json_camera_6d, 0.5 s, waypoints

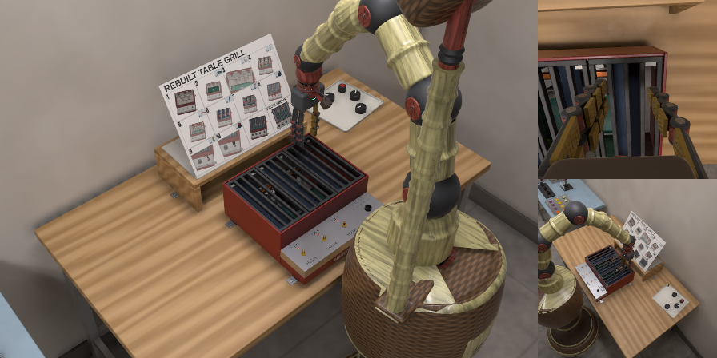R 113 -136 1992, 1 72 70, 76 -46 46, 53. Base. Camera 1503, 0 -71 -70
{"arm": {"position": [0.113, -0.136, 1.992], "rotation": [-0.652, -0.525, 0.547, 0.758, -0.457, 0.465], "gripper": 0.053}, "base": [0.000, 0.000, 0.000]}

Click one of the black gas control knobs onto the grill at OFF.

{"arm": {"position": [0.112, -0.135, 1.991], "rotation": [-0.652, -0.531, 0.541, 0.758, -0.462, 0.460], "gripper": 0.054}, "base": [-0.003, -0.024, 0.000]}
